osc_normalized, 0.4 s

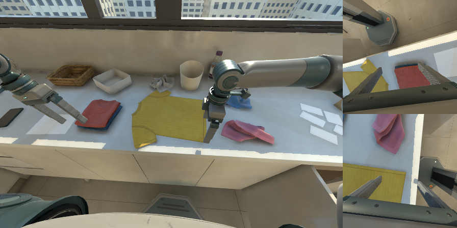R 456 -119 92, 0 0 -100, -100 8 0, 128. L 400 468 139, 2 -27 -96, 10 96 -26, 128. Base. Head 6 47. Camera 133 10 522, 67 7 -74, 10 -99 0

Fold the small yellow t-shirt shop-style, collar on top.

[0.000, 0.000, 0.000, 0.000, 0.000, 0.000, -1.00, 0.006, -0.315, -0.202, -0.132, -0.045, -0.274, -1.00, 0.000, 0.000, 0.000, 0.000, 0.000]
